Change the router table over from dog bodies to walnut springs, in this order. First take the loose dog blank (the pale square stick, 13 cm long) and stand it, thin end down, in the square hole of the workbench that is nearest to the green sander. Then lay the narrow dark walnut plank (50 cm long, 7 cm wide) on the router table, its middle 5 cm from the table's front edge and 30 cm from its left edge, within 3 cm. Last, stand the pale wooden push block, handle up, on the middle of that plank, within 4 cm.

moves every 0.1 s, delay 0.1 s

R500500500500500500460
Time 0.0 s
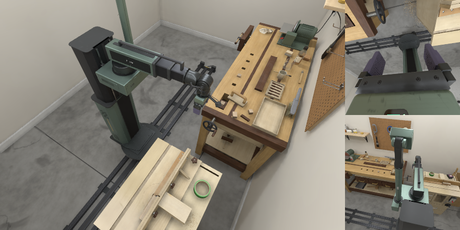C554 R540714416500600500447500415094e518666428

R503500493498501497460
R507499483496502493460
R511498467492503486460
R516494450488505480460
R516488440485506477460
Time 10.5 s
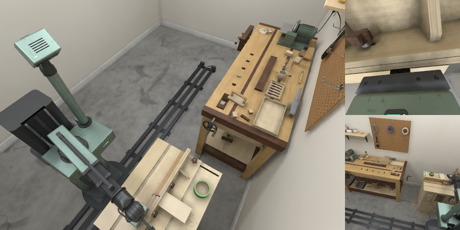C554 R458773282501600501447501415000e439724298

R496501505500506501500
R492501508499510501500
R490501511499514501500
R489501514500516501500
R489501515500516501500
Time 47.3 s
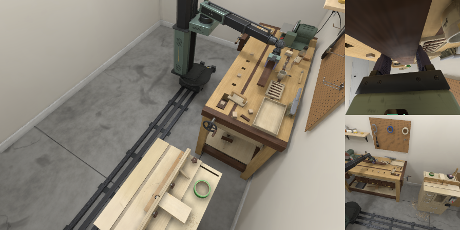C554 R704767562472584454585500447060e701725605

R464500521
R457500526
R453500527
R453500528
R453500528
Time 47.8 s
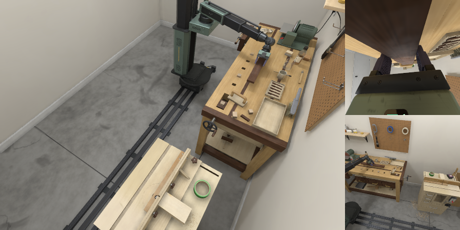C554 R683767575472584454585499447060e679725619

R453500528
R453500528
R452500528
R453500529
R452500529
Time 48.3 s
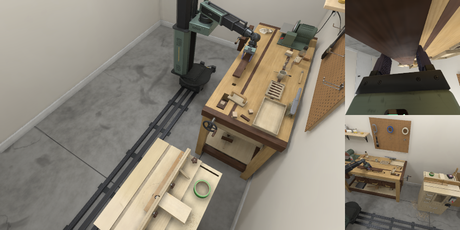C554 R657767591472584454585499447060e654725637

R453500528500501501500
R453500528
R454500528
R456500527
R461500524
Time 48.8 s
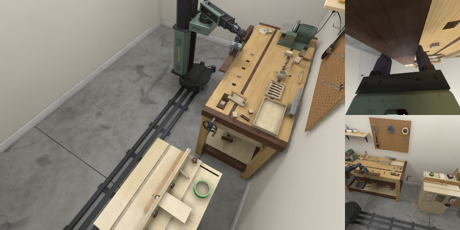C554 R631766607472584454585500447060e632725654

R473500517
R484500510
R493500504
hold
hold
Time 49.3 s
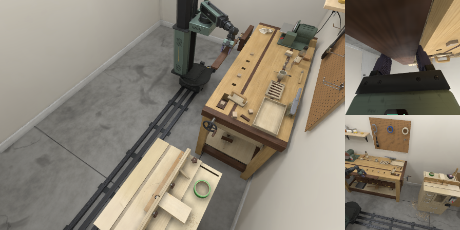C554 R620766614471584454585500447060e624725659

hold
hold
B500499500
B500495500
B500489500
B500483500
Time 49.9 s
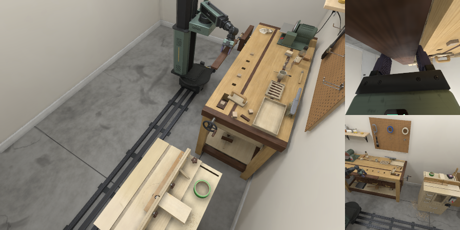C554 R619766611471584454585500447060e623725657

B499478500
B499473500
B500468500
B500463500
B500458500
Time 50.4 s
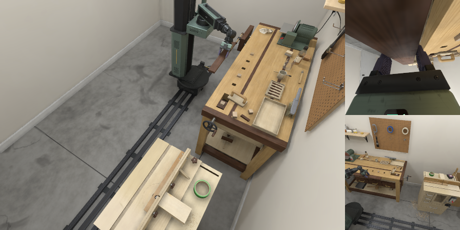C554 R610766597471584454585500447060e615725644

B500454500
B500450500
B499446500
B499442499
B500439499
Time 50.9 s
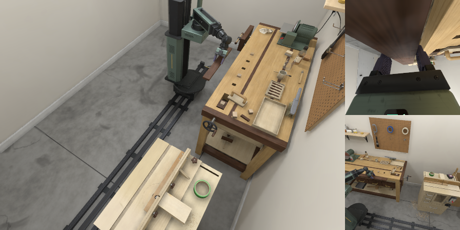C554 R596766575471584454585500447060e600725620

B500436500
B500433500
B500431500
B499429500
B499428500
